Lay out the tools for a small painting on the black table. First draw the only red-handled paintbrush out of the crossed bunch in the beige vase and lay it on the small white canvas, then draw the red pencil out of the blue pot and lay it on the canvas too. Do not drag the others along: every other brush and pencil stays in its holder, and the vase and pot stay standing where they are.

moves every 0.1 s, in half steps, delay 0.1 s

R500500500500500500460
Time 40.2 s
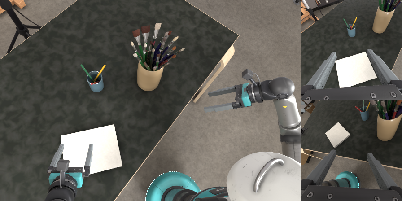C568 R569681322425566505540539583079e653689290 L457684281499564577600500501080e477695193

R495502509502504501460
R486506521502512501460
R474510538506522502460
R463512556510534503464
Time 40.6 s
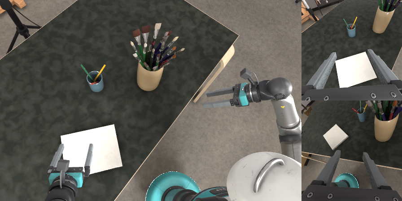C568 R566682327426566513547538580048e651689290 L457684281499564577600500501080e477695193

R457514567512546501500
R459514569513552500500
R461512570515556498500
R463512568515556498500
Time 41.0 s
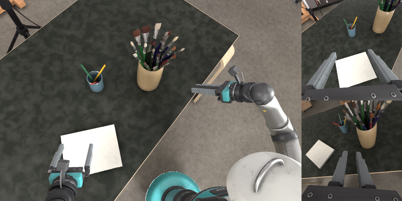C568 R557685343439563548576530558021e643691293 L457684281499564577600500501080e477695193

R464512566516556496500
R466514567514556494500
R464514566512554493500
R464514565510550493500e421474527
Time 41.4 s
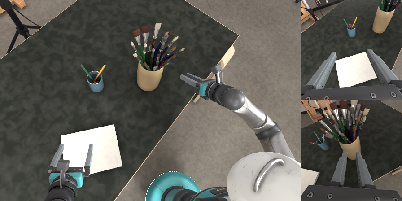C568 R549688357465559572594523527021e626692298 L457684281499564577600500501080e477695193

R469514556508538494500e443464525
R479512544506522495500e466470517
R488510526e485482510
R495504511e496492505
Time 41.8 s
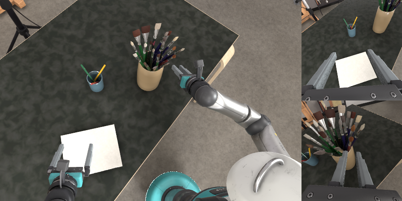C568 R545690365477558578597520514021e618686302 L457684281499564577600500501080e477695193

Re500498500
hold
hold
R496508507499502502500
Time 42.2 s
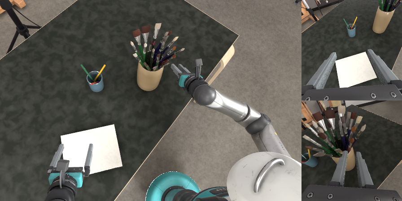C568 R544690365477557578597520514021e618685302 L457684281499564577600500501080e477695193

R490514520498506506500e493496502
R485524535498506508500e490490505
R483530545497506510500e486492504
R484530541498506508500e486490504
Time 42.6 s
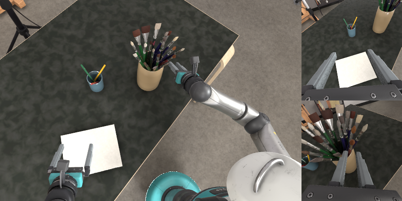C568 R542695372477558578596525510021e615684303 L457684281499564577600500501080e477695193

R488524534e492484506
R490520528e498478508
R493518525e500476508
R495512517e498484506
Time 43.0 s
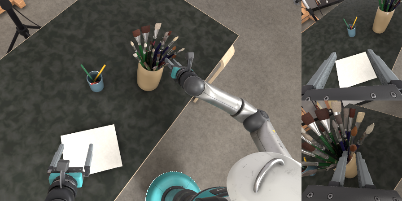C568 R539700378478558579596526508021e614680304 L457684281499564577600500501080e477695193

Re501494502
R500500500
R501500498500500500479
R500500500
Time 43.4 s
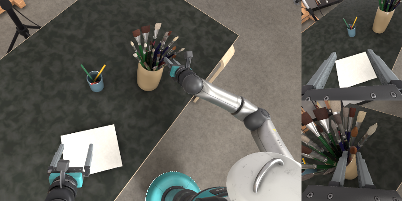C568 R539700379477557579596526508011e613679305 L457684281499564577600500501080e477695193

hold
hold
hold
hold
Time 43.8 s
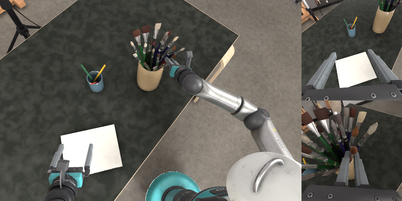C568 R539700379477557579596527508010e613679305 L457684281499564577600500501080e477695193

hold
R502498499
R506484495500500500500e511482505
R511466491e519464512
R517450486
R518440482
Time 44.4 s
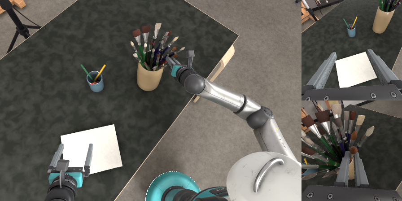C568 R540696378477557579596527508010e617674306 L457684281499564577600500501080e477695193

R523418478
R528402475
R531394472
R531392472
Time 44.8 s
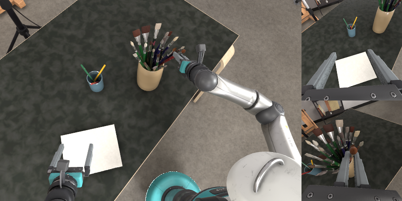C568 R546677373477557579596527509010e622665308 L457684281499564577600500501080e477695193

R533390472
R531392472
R531392472
R534392470
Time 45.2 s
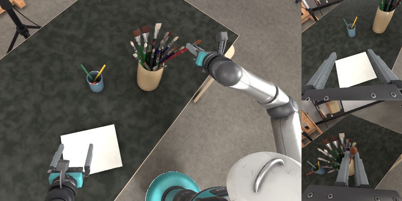C568 R553654366477557579596527509010e624653309 L457684281499564577600500501080e477695193

R534392470
R531392472
R531394474e513418483
R529400473e513416479
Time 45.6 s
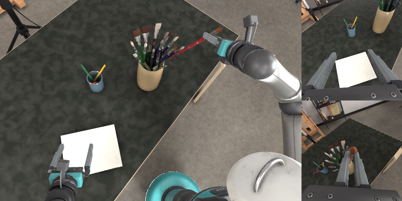C568 R560631360477558578596527509010e626638307 L457684281499564577600500501080e477695193

R525420478e513434479
R517446486e509452482
R508474494e508472488
R502492499
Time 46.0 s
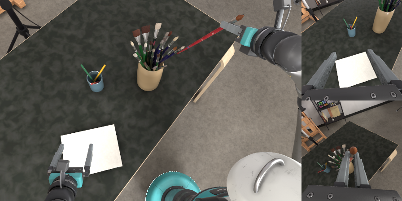C568 R565615355477557579596527508010e628627303 L457684281499564577600500501080e477695193

hold
hold
R490486493499502504500
R474476482497502510500
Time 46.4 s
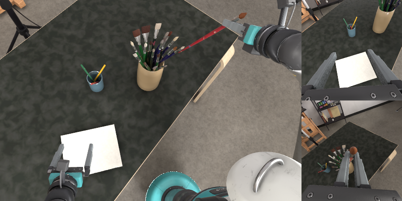C568 R565615355477557579596527508010e628626303 L457684281499564577600500501080e477695193

R448482464494502519500e478474491
R431504451490504526500e474484496
R426534447487506531500e472512509
R427564449484506535500
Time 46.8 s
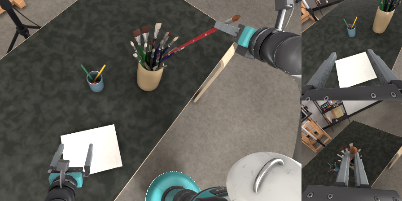C568 R551615345469558575589545503010e622624302 L457684281499564577600500501080e477695193

R434580456481506536500
R440586455478506539500
R443590458476508539500
R447592461472508538500
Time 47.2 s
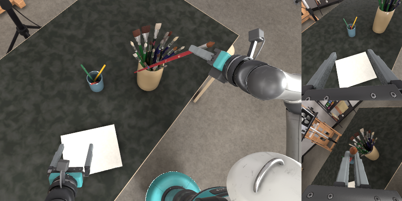C568 R539631337457558569575565492010e619637307 L457684281499564577600500501080e477695193

R450590464470508537500
R452590465468508537500
R454590466465510535500
R456592466463510535500
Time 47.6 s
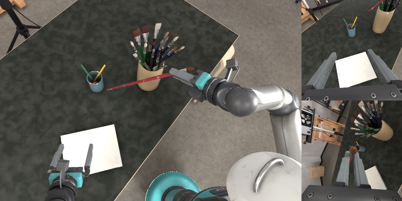C568 R528650329445559559554579471010e616655309 L457684281499564577600500501080e477695193

R458592467464508531500
R458594467462508530500e482600482
R458594465459510527500
R460592467459510525500
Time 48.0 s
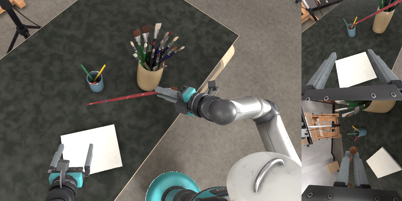C568 R518673321433560544530576442010e613676306 L457684281499564577600500501080e477695193

R462592468458510523500
R462594468456510522500
R462596468457510519500
R462598466458510517500
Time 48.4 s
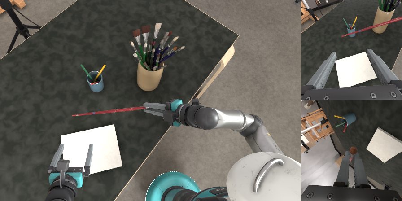C568 R510691315427561531516559421010e611694297 L457684281499564577600500501080e477695193

R463598468458508515500e494562450
R463600468457508510500e493552452
R463602468458508508500e487548452
R464602466460508507500e483544451
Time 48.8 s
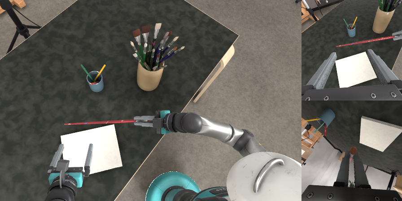C568 R501715308422561515505529404010e608706286 L457684281499564577600500501080e477695193

R463604468461508505500e481538453
R465604469466508502500e478530456
R465608469475506501500e476524460
R467608471481504501500e473520463
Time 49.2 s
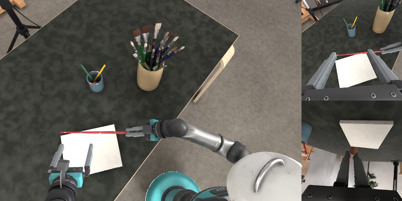C568 R493738301421562503499504400010e604713277 L457684281499564577600500501080e477695193

R473598479e474514467
R478586483e476510474
R487564488e482504482
R493544494e489502488
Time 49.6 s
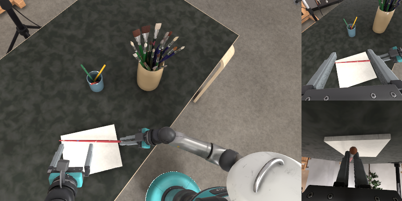C568 R488757297421562501498500400010e599715271 L457684281499564577600500501080e477695193

R497530497e493502494
R498526499e495502496
R500514500e497500497
Re498498499
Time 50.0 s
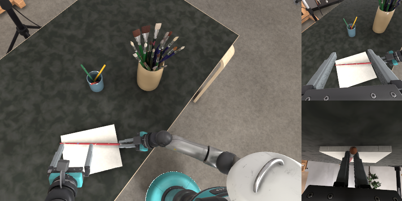C568 R488762297421561501498500400010e597716270 L457684281499564577600500501080e477695193

hold
hold
R500502500501502498514
hold
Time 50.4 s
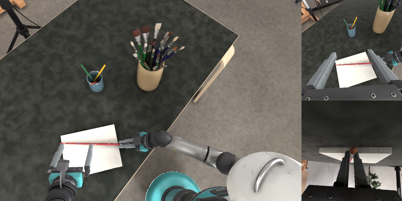C568 R488762297421561502498500400012e597716270 L457684281499564577600500501080e477695192

R500500500
hold
hold
hold
R506480502 L503500520501496498460
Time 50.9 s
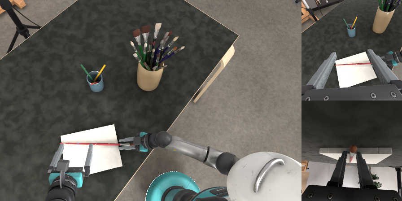C568 R488762297421562502497500400024e597716270 L457684281499564577600500501080e477695193

R514458502 L503500540503488497460
R531432507 L501502567504478493460
R549414510502498501526 L497506587507470492460
R566406515508494500500e567494534 L494510598509462490500
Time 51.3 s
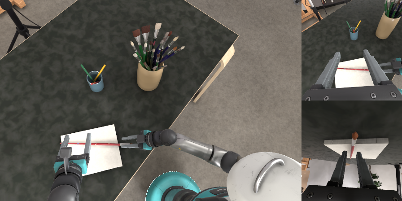C568 R494748298421562502498501400024e605716272 L457685294490562577599495516049e472692198

R580408519513490500500e575484541 L493512602512456487500
R589414522515488498500e580478540 L493516602514452487500
R589424522517486499500 L493518596514454487500
R570446516513488500500 L496516572511464491500
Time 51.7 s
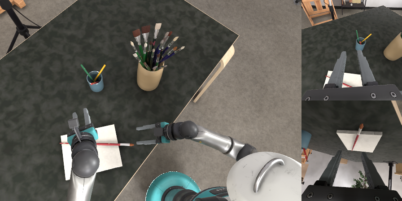C568 R512730303422562504505512401050e621713280 L455689315470558576587485546027e463683210

R549464512509490498500 L499510548508474494500e474452540
R537474509508492500500 L499508533507480496500e478448531
R536476511508494500500 L501508534506484495500
R536478511506494500500 L502510534506484495500e483442543
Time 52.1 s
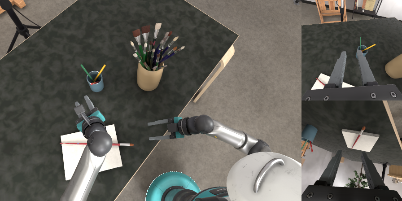C568 R522724305422562503511519402050e630709282 L455691324459556573578479559027e458672218

R535478510506494500500 L496510528506482495500e489460538
R533480508506496500500 L495510524506482495500e497490539
R531482507506496500500 L498510522505486497500e506526537
R529484508506496500500 L501510525505488497500e513548541
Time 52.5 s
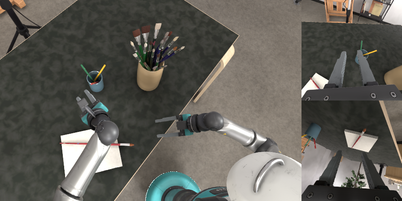C568 R529719307422562504514523404050e636706283 L454693330452554569569475567027e457669227

R529484508504494499500 L503512524505486497500e517554542
R529484508504494499500 L503510524505486497500e517544542
R531482509506496500500 L503510524505486497500e517534541
R531482507506496500500 L503510526505486497500e515524540
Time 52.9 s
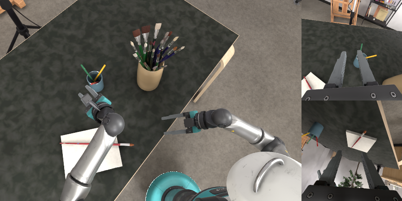C568 R536716309422562504518528405050e642703284 L455695335446552566562471573027e460679236

R535482510506494500500 L507512527507484498500e510506543
R538482511507494498500 L510516530507482498500e503480547
R541480510507494498500 L510518530507482498500e500460550
R539480509508494500500 L507518527506482495500e500452548
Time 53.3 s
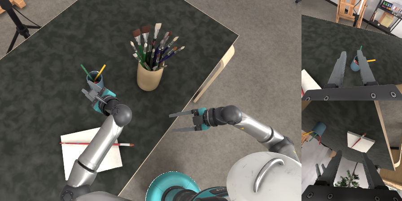C568 R544711311422563504522532408050e649699284 L457698342439550561552467579027e462676246

R541480510508494500500 L507520527506482495500e508460552
R552474515508492500500 L517528534507478496500e520470566
R567470520511492499500 L526536539509472497500e536478584
R579466523513490500500 L534542541511468497500e551492590
